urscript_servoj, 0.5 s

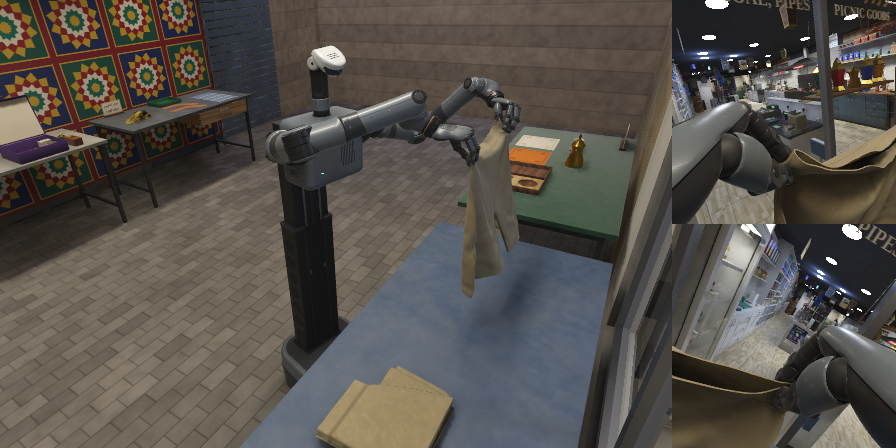R joints 101 47 -68 92 -118 56 -117, 600 115 592, 35 29 -89, 86 28 43, 0, tips 15 41 124, 24 53 125, 6 52 127, -13 48 120. L joints -3 66 43 108 102 -67 12, 510 452 589, 36 -57 -74, -90 -1 -43, 0, tips 15 -40 124, 24 -53 126, 6 -53 126, -13 -48 121. Torso joints 828. Base. Camera 1268 -964 1071, -67 55 -49, 65 75 -5
servoj([1.7572, 0.8183, -1.1873, 1.6057, -2.0621, 0.9697, -2.0354]) # right
rq_move(255) # right
set_thumb([0.015, 0.041, 0.124]) # right
set_index([0.024, 0.053, 0.125]) # right
set_middle([0.006, 0.052, 0.127]) # right
set_ring([-0.013, 0.048, 0.120]) # right
servoj([-0.0492, 1.1580, 0.7437, 1.8838, 1.7882, -1.1744, 0.2042]) # left
rq_move(255) # left
set_thumb([0.015, -0.040, 0.124]) # left
set_index([0.024, -0.053, 0.126]) # left
set_middle([0.006, -0.053, 0.126]) # left
set_ring([-0.013, -0.048, 0.121]) # left
set_torso([0.828])
set_base([0.000, 0.000, 0.0000])

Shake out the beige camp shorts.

servoj([1.7539, 0.8177, -1.1880, 1.5999, -2.0594, 0.9657, -2.0413]) # right
set_thumb([0.023, 0.079, 0.104]) # right
set_index([0.022, 0.031, 0.114]) # right
set_middle([0.006, 0.036, 0.119]) # right
set_ring([-0.012, 0.048, 0.120]) # right
servoj([-0.0425, 1.1628, 0.7330, 1.8772, 1.7875, -1.1713, 0.2033]) # left
set_thumb([0.023, -0.078, 0.104]) # left
set_index([0.022, -0.029, 0.115]) # left
set_middle([0.006, -0.040, 0.119]) # left
set_base([0.001, 0.000, -0.0010])
